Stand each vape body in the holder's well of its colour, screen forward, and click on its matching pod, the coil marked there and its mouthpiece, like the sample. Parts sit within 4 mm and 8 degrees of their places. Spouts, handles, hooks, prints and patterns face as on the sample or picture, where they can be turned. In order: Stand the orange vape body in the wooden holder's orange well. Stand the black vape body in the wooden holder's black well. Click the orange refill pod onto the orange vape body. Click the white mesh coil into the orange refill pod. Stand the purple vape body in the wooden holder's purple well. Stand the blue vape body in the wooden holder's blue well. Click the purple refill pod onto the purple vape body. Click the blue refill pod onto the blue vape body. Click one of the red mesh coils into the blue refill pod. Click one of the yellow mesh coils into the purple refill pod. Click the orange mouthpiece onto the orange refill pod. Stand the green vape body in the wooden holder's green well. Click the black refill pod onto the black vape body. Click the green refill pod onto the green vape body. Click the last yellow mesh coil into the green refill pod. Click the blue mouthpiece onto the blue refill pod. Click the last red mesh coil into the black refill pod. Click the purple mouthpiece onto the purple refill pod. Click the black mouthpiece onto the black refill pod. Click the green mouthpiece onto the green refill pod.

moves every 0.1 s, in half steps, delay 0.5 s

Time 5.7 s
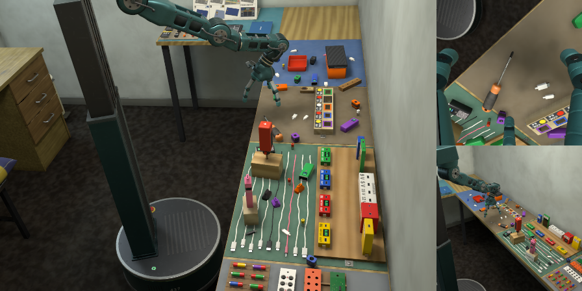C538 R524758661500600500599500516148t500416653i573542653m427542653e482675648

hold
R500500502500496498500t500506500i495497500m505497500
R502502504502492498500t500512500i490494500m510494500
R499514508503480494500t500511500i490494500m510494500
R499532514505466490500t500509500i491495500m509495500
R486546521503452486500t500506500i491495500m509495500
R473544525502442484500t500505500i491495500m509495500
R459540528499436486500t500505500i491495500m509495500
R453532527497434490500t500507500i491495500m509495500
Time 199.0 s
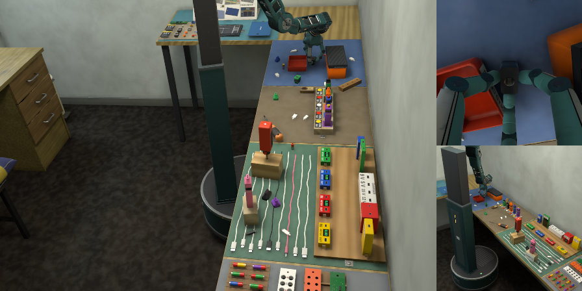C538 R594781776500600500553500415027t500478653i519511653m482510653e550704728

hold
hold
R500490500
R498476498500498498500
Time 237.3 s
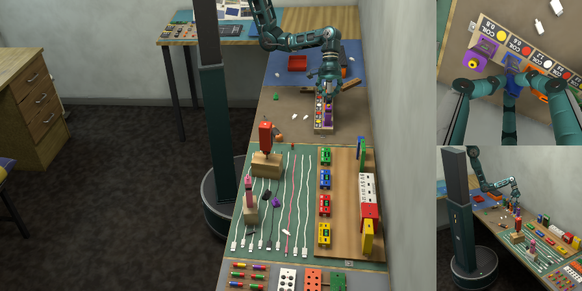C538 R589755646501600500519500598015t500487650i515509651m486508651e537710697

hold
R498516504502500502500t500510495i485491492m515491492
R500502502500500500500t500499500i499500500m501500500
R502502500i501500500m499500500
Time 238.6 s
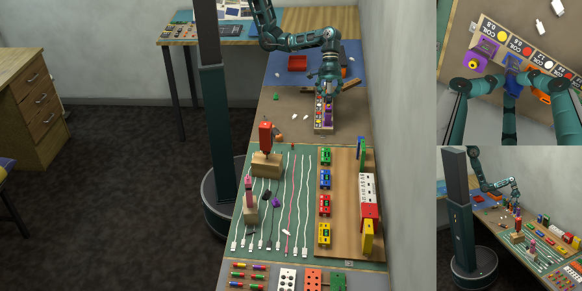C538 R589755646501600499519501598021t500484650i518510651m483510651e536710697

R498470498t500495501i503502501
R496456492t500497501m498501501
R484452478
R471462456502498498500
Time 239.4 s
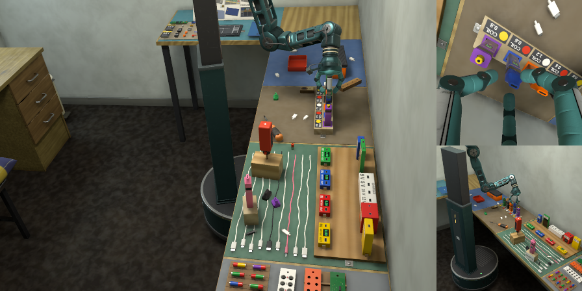C538 R588747644501600499519501598038t500473652i523514652m477514653e538709696

R425546433500490502500
R427550433498490502500
R427550433498492502500
R427550435498492502500
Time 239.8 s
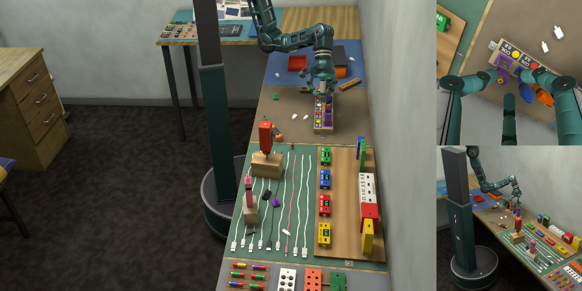C538 R576747630502600500514500599038t500473652i524514652m476514653e533710692

R433548439498492500500
R443546449498494500500
R457538461498496500500
R474528478
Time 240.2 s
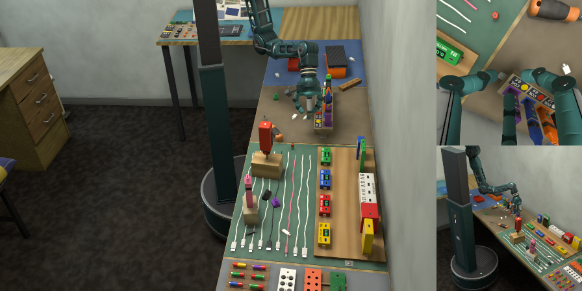C538 R560757616501600501507499600038t500473652i524514652m476514653e529710690

R488516492500498502500
hold
R500500500
hold
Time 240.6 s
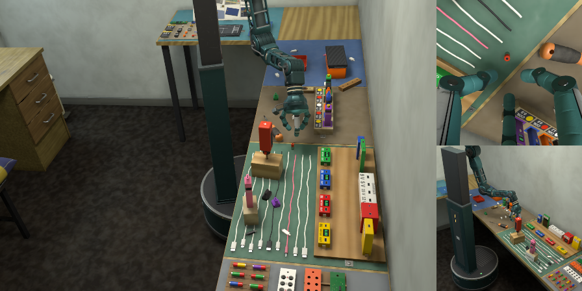C538 R549766606501600501503499600038t500473652i524514652m476514653e527709686

hold
R502512500498500498500t500505500i496498500m505497500
R502526500
R500534502t500505500i496498500m505497499
R500532500t500505500i496498500m505497499
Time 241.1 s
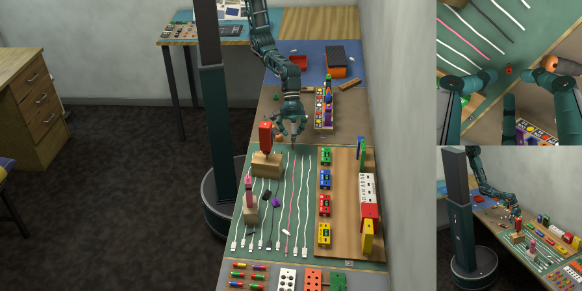C538 R546769604500600501502499600038t500473652i524514652m476514653e526709684

R500532500t500505500i496498500m505497500
R500530500t500505500i496498500
R500524500t500505500i496498500m504498500
R500514500t500505500i496498500m505497500
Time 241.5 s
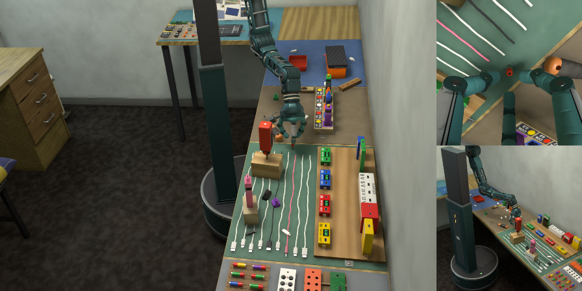C538 R547772604501600500502500600030t500477652i521512652m480511653e526709684

R500506500t500505500i496498500
R500504500t500505500i496498500m504497500
Rt500505500i496498500m505497500
Rt500499500i496498500m501500500
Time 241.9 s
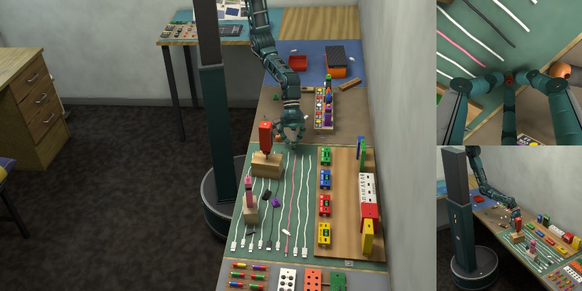C538 R547779604501600500502500600019t500483652i516509652m485509653e526709683

Rt500505497i493496496m508496495
R500502502t500512494i486492491m515491490
Rt500515492i483490489m518490488
Rt500511494i487492492m514492491
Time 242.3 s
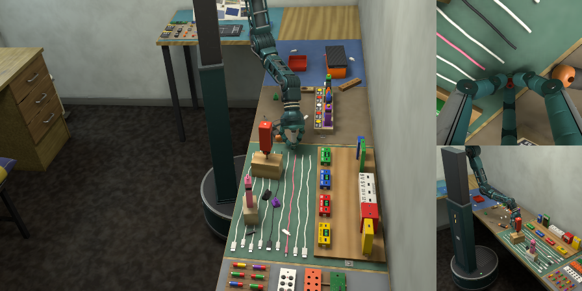C538 R547780604501600500502500600009t500488653i512507653m489506653e526708683

R500498500
R500488500
R502476502
R508462512500498500500
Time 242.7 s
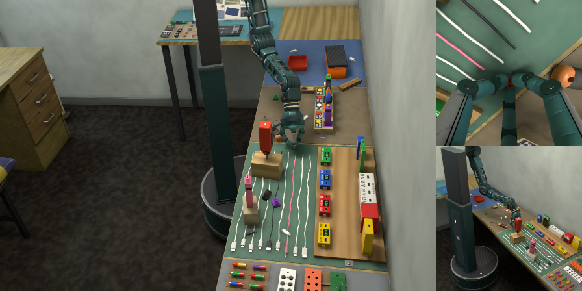C538 R547780604501600500502500600006t500490652i511506652m491505652e526708683

R514450526500494500500
R527446550500490502500
R539450571500486502500t500512494i485491490m516491490
R547454585502484500500t500513493i483490489m518489488
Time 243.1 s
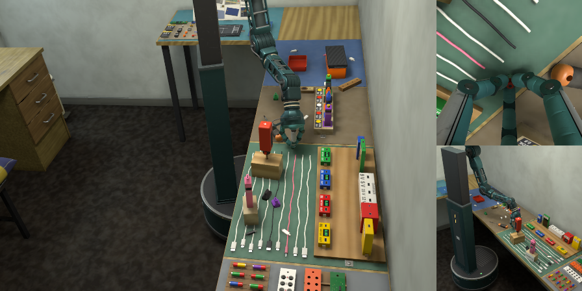C538 R547779604501600500502500600006t500490652i511506652m491505652e526708683

R549458589502484500500t500515491i481489487m520488486
R551460591502482500500
R553462591502482500500t500514492
R552462591502482500500
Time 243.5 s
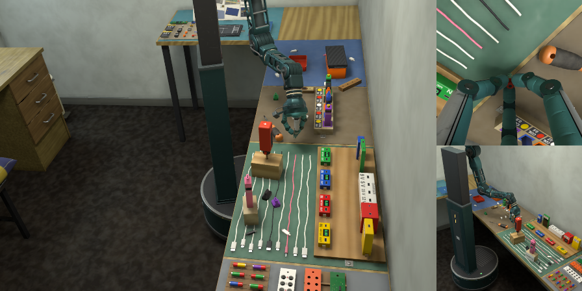C538 R551769611500600499497501600006t500490652i511506652m491505652e525710689

R553464591502482500500
R555464591502482500500
R555466591502484500500
R557466591502482500500
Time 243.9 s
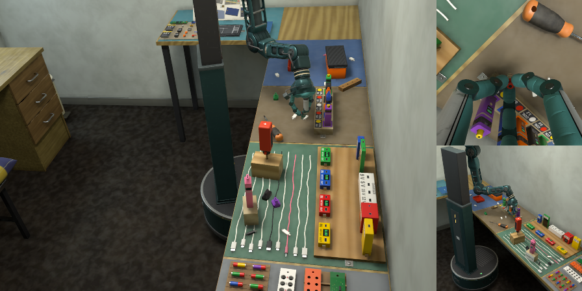C538 R562759632500600500483500599006t500490652i511506652m491505652e522712703

R557468591502482500500
R561472589502482498500
R567478585502482498500
R567488571502484498500
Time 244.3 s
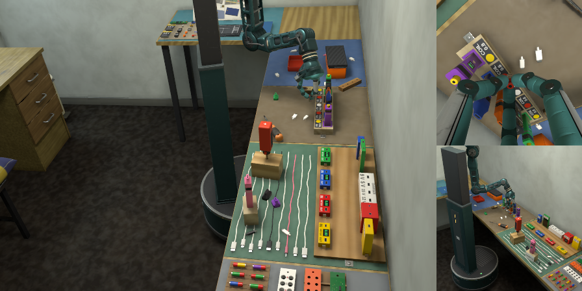C538 R572752649499600499472500596006t500490652i511506652m491505652e519713707

R561498553502486500500
R543508533500492500500
R526512518500496498500t500509495i487493492m514492491
R510510506502498498500
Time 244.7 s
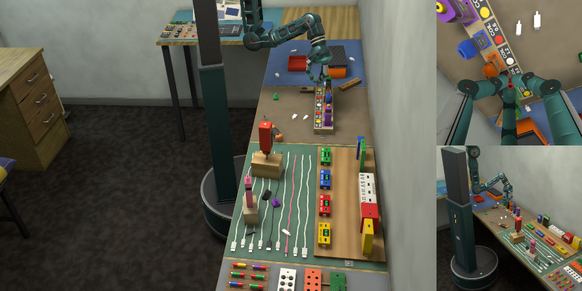C538 R584746668500600499460500592006t500490652i511506652m491505652e520713708

hold
Rt500510495
R500500500
hold
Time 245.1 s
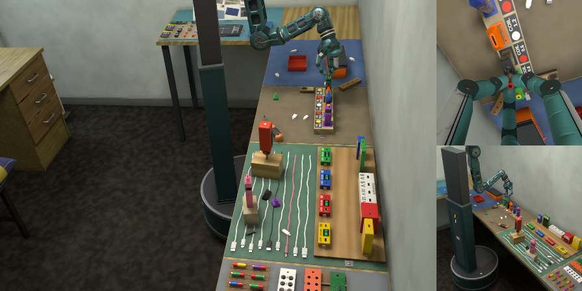C538 R595746678500600499452501588006t500490652i511506652m491505652e526712707

R500510500
R500520500
R500528500
R500532500
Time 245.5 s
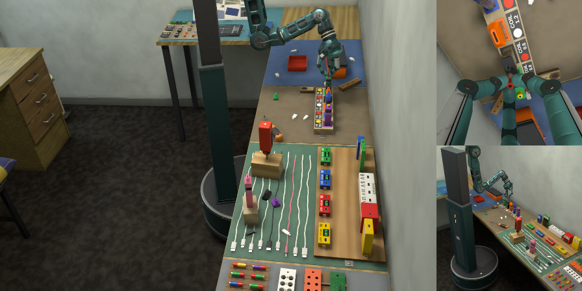C538 R595747678500600500452500588006t500490652i511506652m491505652e526712706

R500530500
R500522500
R500522500
R500522500
